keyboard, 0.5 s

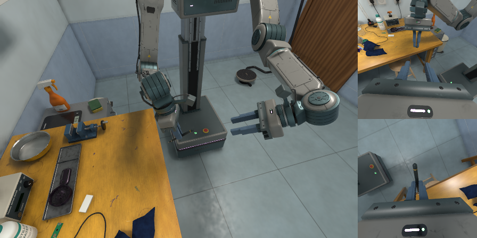R -14 486 359, 29 95 -11, -10 -8 -99, 7. L 165 406 330, -84 52 17, 23 5 97, 40. Camera 625, -2 75 67, 100 3 0

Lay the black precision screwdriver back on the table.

R> a114 f19 w12 i1 q9 j19 x2
